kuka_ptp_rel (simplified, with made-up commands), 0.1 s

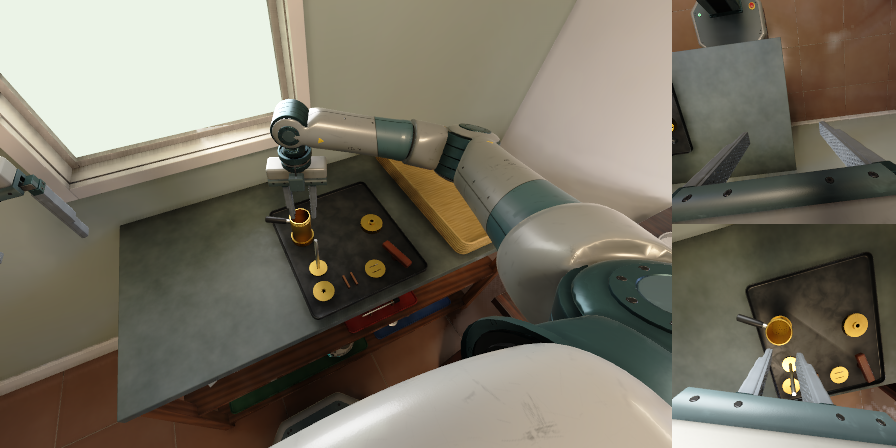R joints 66 34 -70 103 -109 99 87, 596 -168 166, 1 0 -100, -40 -92 0, 43. L joints 122 -18 139 94 56 56 128, 639 335 290, 0 0 -100, 0 100 0, 128. Torso joints 773. Base. Head -26 52. Camera 124 -34 731, 56 -27 -79, -44 -90 0

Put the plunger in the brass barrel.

R: PTP_REL {A1 0.62, A2 0.57, A3 -1.08, A4 2.33, A5 0.98, A6 0.12, A7 -9.44}
L: PTP_REL {A1 0.03, A2 0.00, A3 0.01, A4 0.06, A5 0.01, A6 -0.03, A7 -0.05}
